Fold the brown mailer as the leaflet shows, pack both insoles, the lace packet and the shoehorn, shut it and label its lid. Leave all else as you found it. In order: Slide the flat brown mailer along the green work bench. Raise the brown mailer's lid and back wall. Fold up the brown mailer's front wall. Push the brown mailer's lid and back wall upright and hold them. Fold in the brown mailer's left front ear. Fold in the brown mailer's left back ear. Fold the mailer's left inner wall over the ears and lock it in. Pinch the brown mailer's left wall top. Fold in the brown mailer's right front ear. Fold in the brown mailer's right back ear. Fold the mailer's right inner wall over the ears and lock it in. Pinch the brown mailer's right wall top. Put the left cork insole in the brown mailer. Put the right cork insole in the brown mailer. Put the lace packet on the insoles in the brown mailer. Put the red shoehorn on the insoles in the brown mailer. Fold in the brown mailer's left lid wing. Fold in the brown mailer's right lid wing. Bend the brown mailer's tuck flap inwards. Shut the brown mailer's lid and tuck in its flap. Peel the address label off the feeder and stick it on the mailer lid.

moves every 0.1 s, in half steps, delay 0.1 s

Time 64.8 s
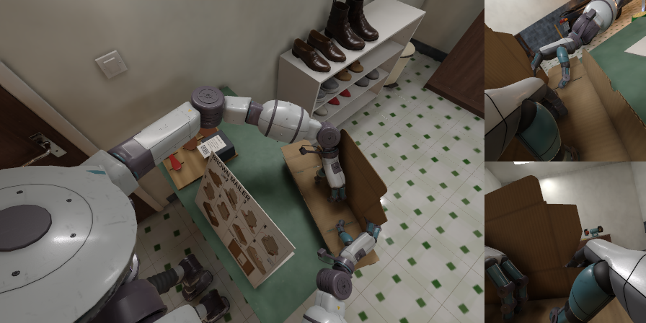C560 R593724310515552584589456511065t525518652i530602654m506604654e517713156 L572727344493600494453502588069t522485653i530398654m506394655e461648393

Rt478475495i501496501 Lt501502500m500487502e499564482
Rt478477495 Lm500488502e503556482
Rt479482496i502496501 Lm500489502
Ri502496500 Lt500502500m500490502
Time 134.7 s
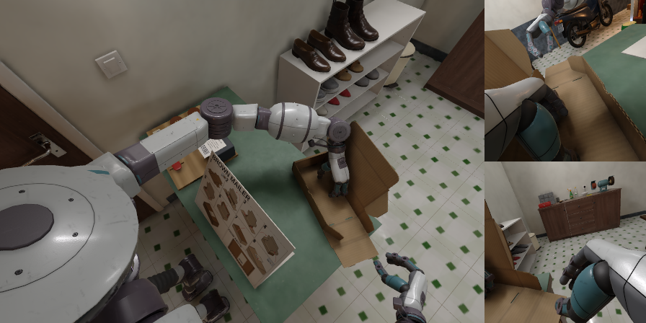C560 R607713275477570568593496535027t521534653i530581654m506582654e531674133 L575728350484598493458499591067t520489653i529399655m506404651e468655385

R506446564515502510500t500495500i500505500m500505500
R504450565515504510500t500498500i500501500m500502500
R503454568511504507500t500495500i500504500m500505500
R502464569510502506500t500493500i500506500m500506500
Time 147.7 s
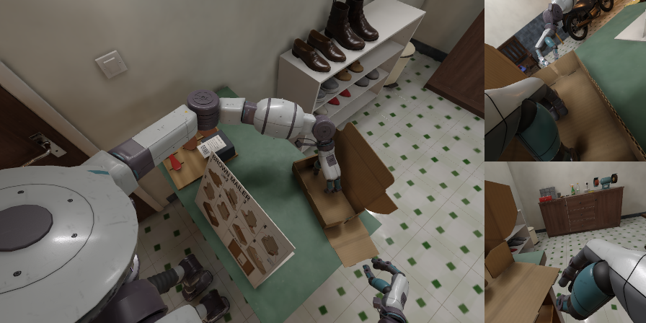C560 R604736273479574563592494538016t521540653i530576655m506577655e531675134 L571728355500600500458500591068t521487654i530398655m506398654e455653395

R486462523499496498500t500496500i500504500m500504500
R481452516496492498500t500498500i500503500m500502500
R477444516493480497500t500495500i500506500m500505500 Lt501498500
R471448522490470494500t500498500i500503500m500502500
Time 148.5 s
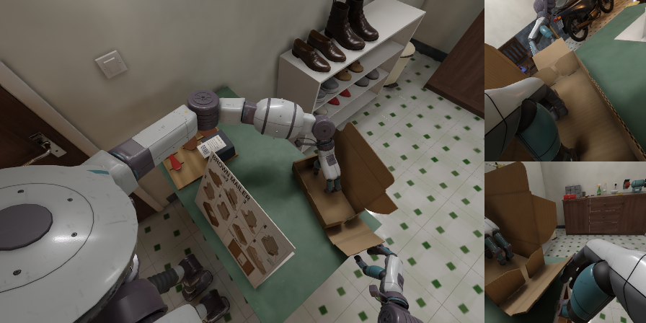C560 R594721281469580552580492559033t521532653i530587655m506584654e538669136 L571728355500600499458501591068t521487653i530398655m506398655e455654395

R481470530496462486500t501497500i500503500m500503500
R483470531498462485500
R485472533499464482500t500497500i500502500m500502500 Li500501501
R486476534500464481500i500502500m500502500 Lt500498501m500498501
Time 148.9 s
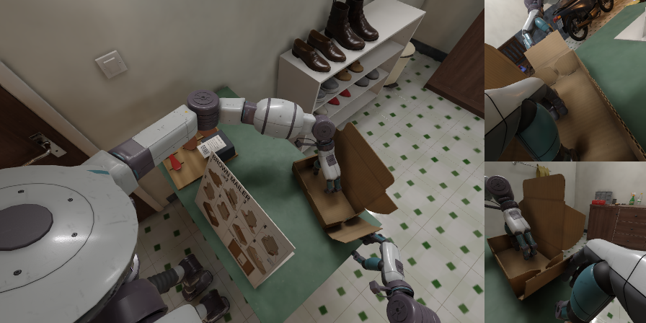C560 R589714286466585541561487578039t522529653i530590655m505587654e541671142 L571728355500600500458500591069t521487653i530397654m506397654e455654395

R487480536500466481500i500501500 Li499501501
R487482536502466480500t500498500
R488486538506468478500m500501500 Lt501498501
R489490537508468479500
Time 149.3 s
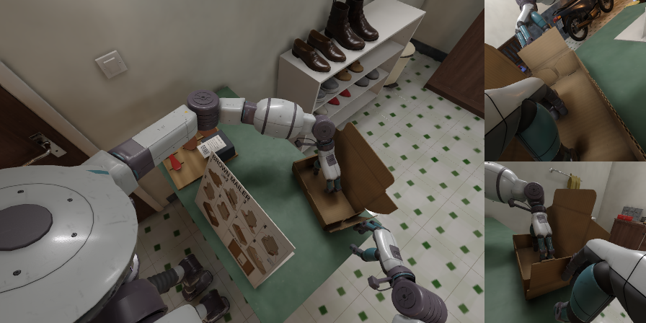C560 R586709292470589534538479590043t521527653i529591655m505589654e544677149 L571728355500600500458500591069t521486653i530398655m506397654e455654395

R490494538508468479500 Lm500499501
R492496537510470478500i501500500
R492502537513470478500
R492506537515470479500t500501500i500499500m500499500 Li500501500
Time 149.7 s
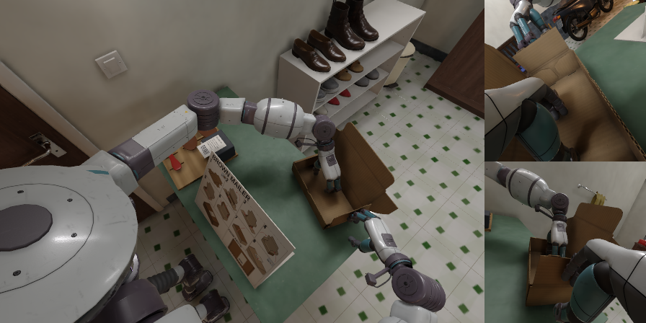C560 R584707299477591533514469594044t521526653i530591655m505590654e546682157 L571728355500600500458500591068t521486654i529398655m506397655e456653395

R496512533514472477500t500502500 Lt501498500
R495520526516476476500t501507499i500497499m500498499e494528522
R495530519515480479500t501515498i500493499m501495499
R497538514513482483500t501516497i500492499m501494499
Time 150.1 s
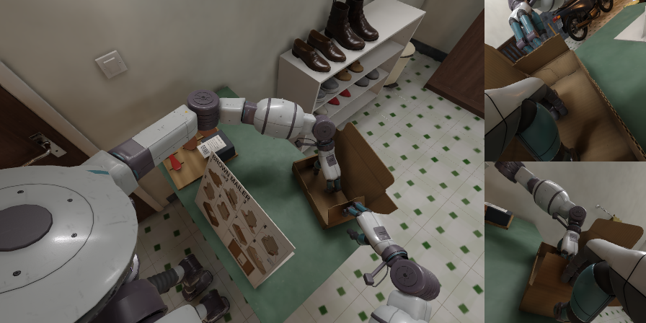C560 R582707305485591540490459591039t522529653i529586654m505589654e546689163 L571728355500600500458500591069t521487654i530398655m506398655e456654395

R501540509507484489500t501519495i500490498m500493498
R502540508502488496500t501517495i500490498m500492499
R504532507t501512496i500490498m500493499
Rt500505499 Lt502497500i501500501
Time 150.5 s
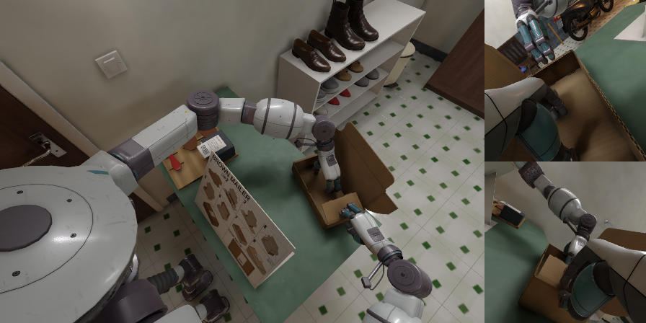C560 R581712307488588545476453585008t523551648i529578652m506580652e544694166 L571728355500600500458500591069t521486653i529398655m506397655e456654395

R504516500497498499500t498479507i500507503m500505503
Rt498475507i500510503m500507504
Ri501511503m500507504 Li501501500
R504514502497502502500t500494501i501505501m500504502 Lt502498500
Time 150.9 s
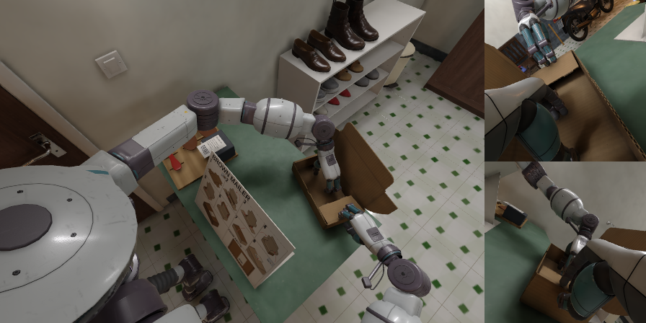C560 R581713307488588545474453584022t522539652i529580654m506581654e544695167 L571728355500600500458500591068t521486653i530397655m506397655e455654395

Rt500501500i500499500m499502502
Lm500500501
Rm500499501
R502506508497500502500t500497500i500502500m500502500 Lm499500500
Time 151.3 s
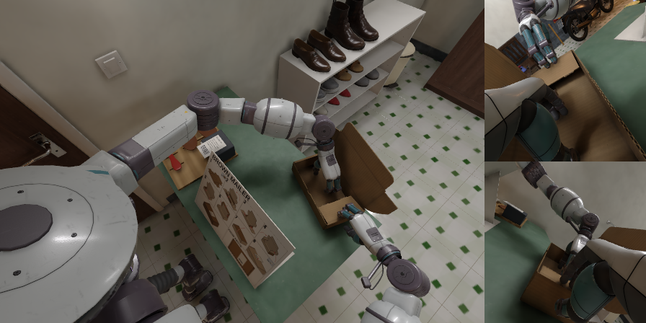C560 R581714307488588545475453585031t522533653i530583655m505586656e544695166 L571728355500600500458500591069t521487653i530398655m506397655e455654395

R501504518496498500500t500496500i500504499m500503499
R498504527490496499500t500497500i500502500m500502499
R494510534482496497500t500495500i500504500m500504499
R493518532474496495500i500504500m500504499
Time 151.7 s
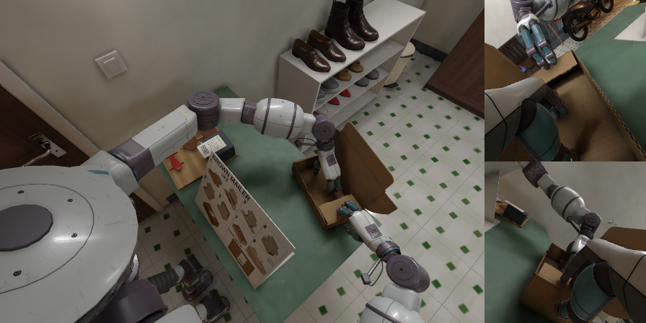C560 R581714310488590543473455585036t521530653i530586654m505588655e545695169 L571728355500600500458500591069t521487653i530398655m506397654e455654395

R495528526469498491500i500503500m500504500
R499528517465500488500t500499500i500501500m501501500 Li500500499
R502524511462500488500i500499500m501499500
R502518508460500487500t500502500m500501500
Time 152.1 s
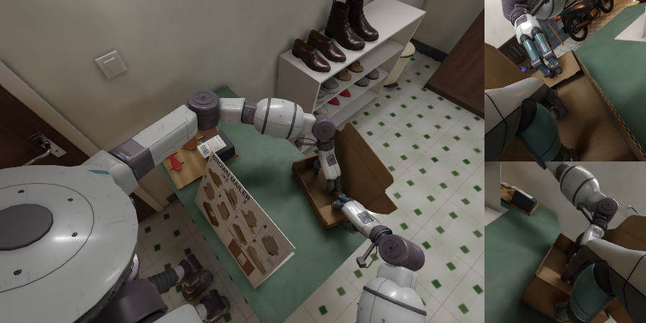C560 R579718314492597524470475592044t521527653i530590655m506592654e551691177 L571728355500600500458500591069t521487653i530398654m506397654e456654395

R502516508460500487500t501507499i500496499m500499500 Lm500500501
R502514508460500487500 Li500501501
R503514505460500487500t500505499m500498500
R503516505460500487500 Lt501497500
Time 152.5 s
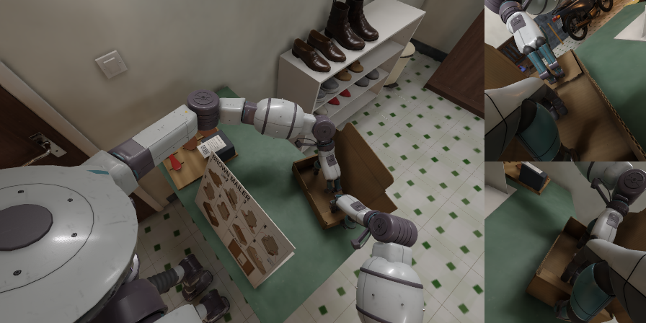C560 R579720314501600497469503595037t522532653i530587654m506591654e558685187 L571728355500600501458500591069t521487653i530397654m505397654e456653395

R502520508461500489500m500499500
R502518508469500491500t500501500i500498500m500499500
R503510505483500494500t500501500
Rt500502500m500499500
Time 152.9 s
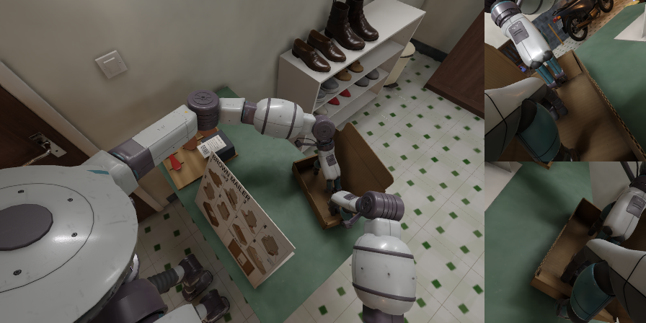C560 R580723314509596472470529591034t522534652i530586654m506590654e562682199 L571728355500600500458500591069t521487653i530397654m505397654e456654395

Rt500503500m500499500 Lm501501501
Ri500498500 Lt501497501
Rm500499500 Li500501501
Rt500502500i500497500m500498500
Rt500504499i500496500
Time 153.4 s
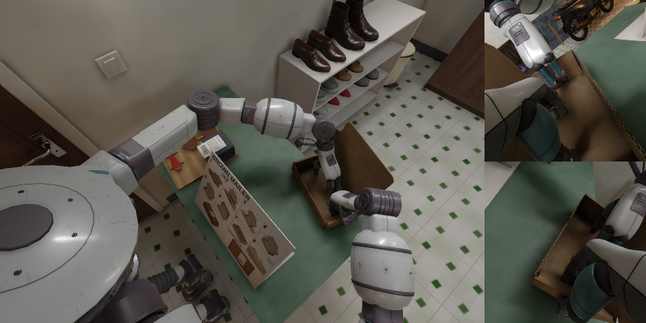C560 R580723314510595470471532590032t522535653i530585654m506589654e562681200 L571728355500600500458500591069t522487653i530398655m506398655e456654395

R504506502498500501500t500505499i500495500m500498500
Rt500506498i500495499m500498499
Rt500507499i500494499m500498500
Rt500508499m500498500
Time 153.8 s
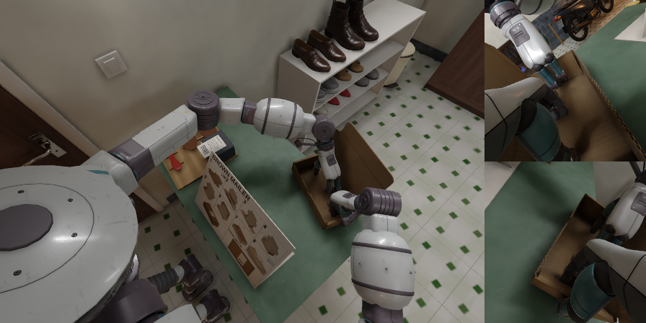C560 R580723314510595470471532590029t522536652i530583654m506586654e562681200 L571728355500600500458500591068t521487654i530398655m506398655e456654395

Rt501509499i500494499m500498500
Rt501510497i499493498m500497499 Lt501496500i500500499
Rt501512497i499492498m500496499
Rt501513497i500491498
Rt501514497i500491498 Lt501496499
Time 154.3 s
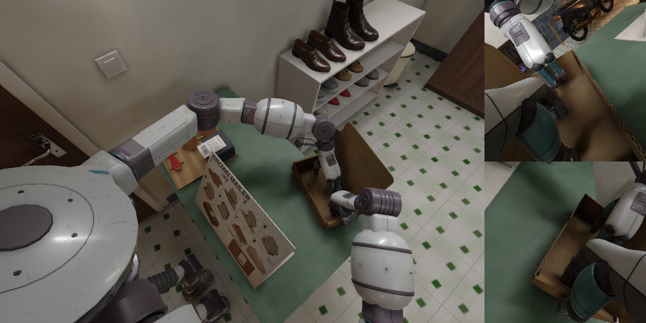C560 R580723313510595470471532590026t522537652i530582654m506584654e562681200 L571728355500600500458500591068t521487654i530398654m506398654e456654395

Rt501515496i500491498m500496499
Ri500490498 Lm500500501
Rt501516495i500490497
Rt501517495i499489497m500495499
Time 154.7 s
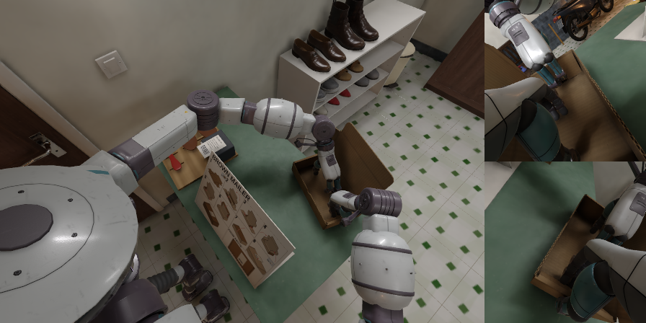C560 R580723314510595470470532590025t522537653i530581654m506584654e562681200 L571728355501600500458500591069t522487653i530398654m506398654e455654395

R503504501507500503500t501518495 Li500500501
R504502495520500507500t502519494i500488496 Lt501495501
R507500491532498511500 Lm499500501
R508502490538498512500t502522493i500488496m500495498 Li499501500
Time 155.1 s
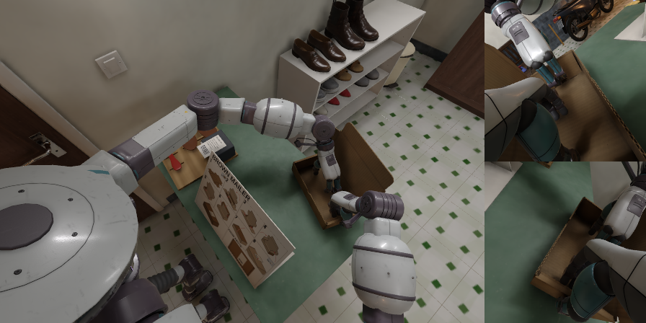C560 R580722313508597476470525592023t521538653i529579654m506582654e561682197 L571728355501600500458501591069t522487653i530397655m506397655e455654395

R507502491536498513500i499488497
R508502493532500511500t502521494i499487497
R507504496525500511500t502520494i500485496m500496499
R506504499519500508500t503521493i500484495m500495499
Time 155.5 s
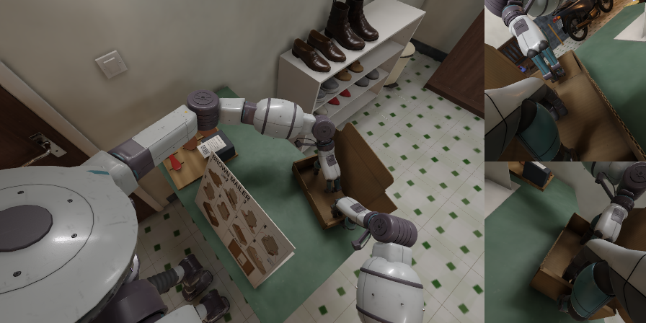C560 R580722312500600500468500595017t521542652i529579654m506580653e557686184 L571728355500600500459500591068t521487653i529398655m505398655e455654395

R504504502512498504500i500482494m500494498
Li501500500m501500500
hold
Rt502521493
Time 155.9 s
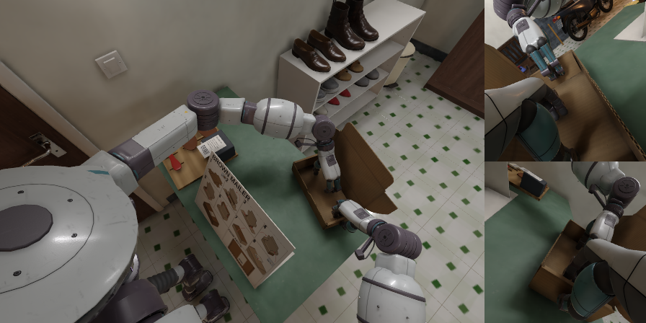C560 R580722312497600509467490594015t522543652i530578654m506579653e554688181 L571728355500600500459500591068t521487653i529398654m505398654e455654395

R502506503 Li500500501
hold
hold
R504506502509500504500
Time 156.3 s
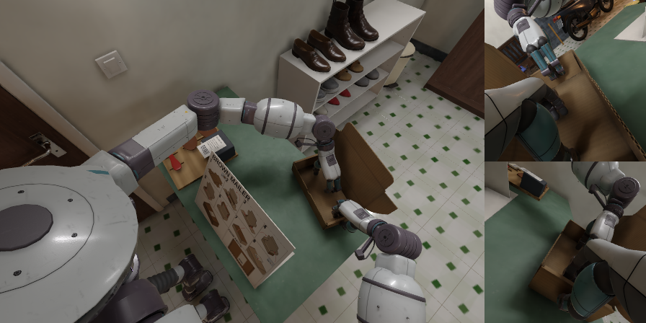C560 R580722312497600509467490594015t522543652i530578654m506579653e554688181 L571728355500600500458500591068t521486653i530398655m506397654e456654395

R504506500519500508500 Li500501500
R506506499525500511500
R504508500527500510500
R503508501524500509500
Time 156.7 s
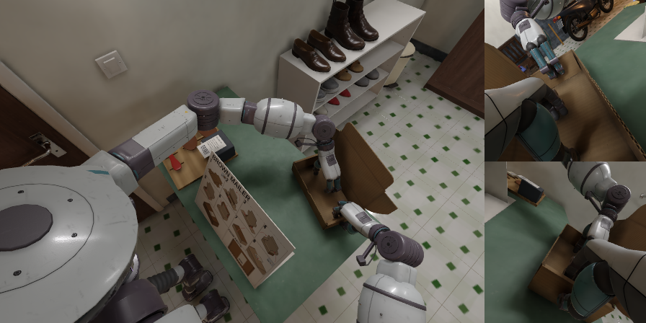C560 R581722311493598519468480593013t522544652i530577654m506578653e552690177 L571728355500600500458500591068t521486653i530398655m506398654e456654395

R502508503520500507500 Lm499500500
R503508505515500505500
R503506505510500506500
R502506508507498503500 Lm500499501
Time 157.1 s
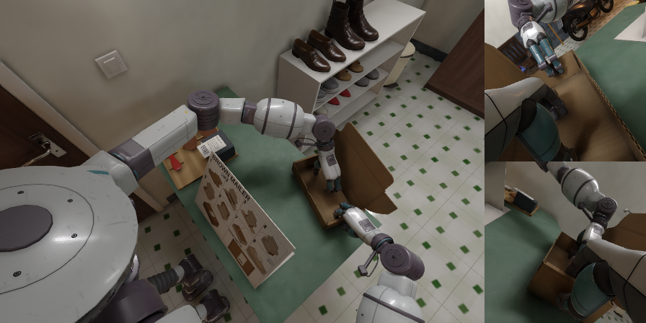C560 R581722311489594532470466589011t522545651i530575654m506577652e547694173 L571728355500600500458500591068t521487653i530398655m506398654e456654395

hold
R501506509
R501506509501500502500
hold
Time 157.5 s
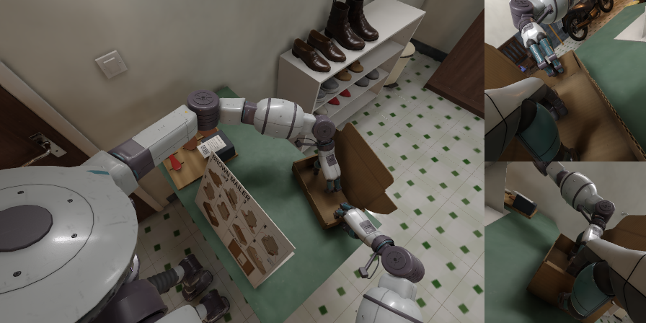C560 R581722311488593534469464588010t522545651i530574654m506576652e547695173 L571728355500600500458500591068t521487653i530398655m506398654e456654395

hold
hold
hold
R501506506509500504500
R501506506516500507500
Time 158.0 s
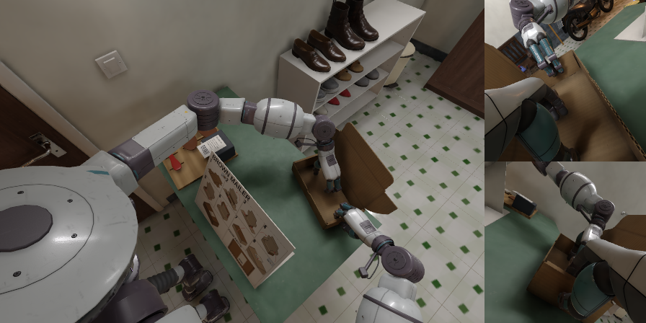C560 R581722311488593535470463588009t522545651i530574653m506576652e547695173 L571728355500600500458500591068t521487653i530398655m506398654e455654395

R501504506520500507500m500499500e481522495 Li501500500
R501504506520498507500t503517494
R502502508519498508500i499490496m500499500 Lm501498500
R501502509516500507500
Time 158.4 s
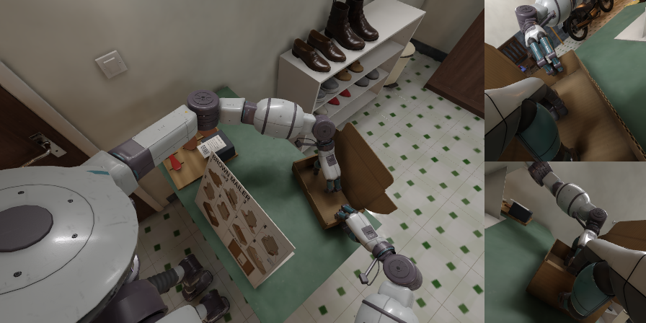C560 R581722310484588546471452583007t522546651i530572653m506575652e543698171 L571728355500600500458500591068t521487653i530398654m506398654e455654395

R501502509512500504500
R501502509509500504500 Li500500501
Lm499499501
Lt501495499
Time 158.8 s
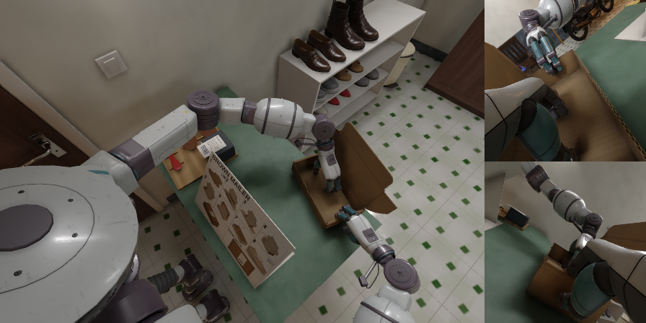C560 R581722311483584551473446580008t522546651i529573653m506575652e540701171 L571728355500600500458500591069t521487653i530398655m507397654e455654395

hold
hold
hold
R500502512492498498500 Li500499500
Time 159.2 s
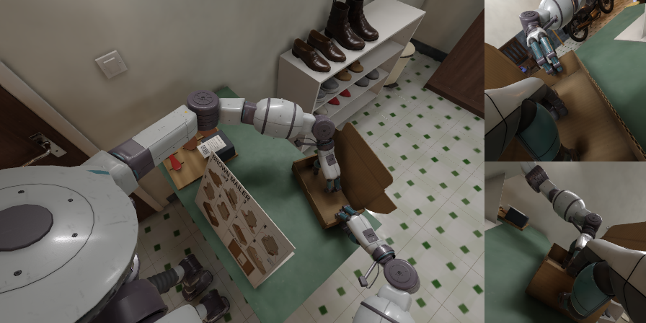C560 R581722311483584551473446580008t522546651i529573653m506575652e540701171 L571728355500600499458501591068t521487653i530399655m506397655e455654395

R498504513477498493500 Li500498500
R498506515468498489500 Lt501495500
R498510515465500488500t502517494m500498499 Lt501495501
R498512515463500489500 Li501498500
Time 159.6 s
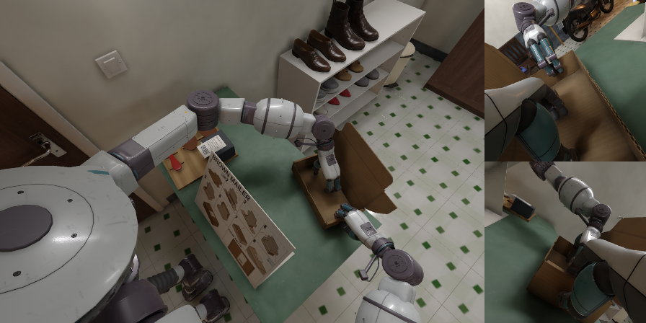C560 R581722311488593536469462587006t522547651i529572653m506575652e545696172 L571728355501600499458501591068t521486652i530399655m506397654e455654395

R499514514463500489500m500499500
R499516514463498489500
R499518514465500488500t502515495 Li501497501
R499522514468500489500e529478541
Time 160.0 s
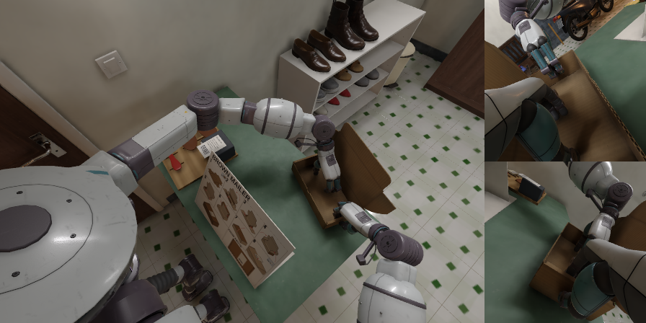C560 R581722311496599512467487594005t522547650i529572652m506574652e553689178 L571728355500600500458500591068t521486653i530398654m506397654e455654395

R500524512471500490500
R500528512475498494500t502517494i500491497
R501528509480500493500 Li501497500
R501530509484500496500 Lt502497500
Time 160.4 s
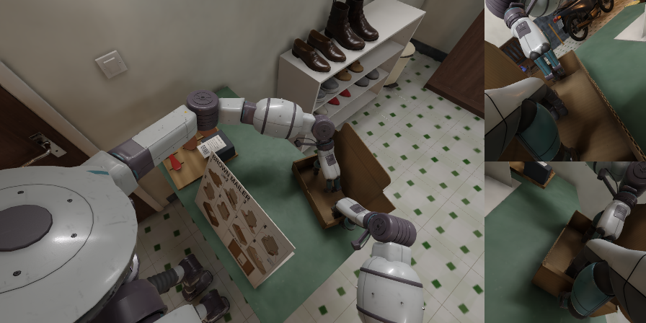C560 R580724312502600494467506594005t522547651i529571652m506574652e558685186 L571728355500600500458500591067t521485653i530398655m506397655e455654395

R501528509485500495500i500492497 Lm499500500
R501528509486498497500
R500528507486498497500
R501530506487500498500
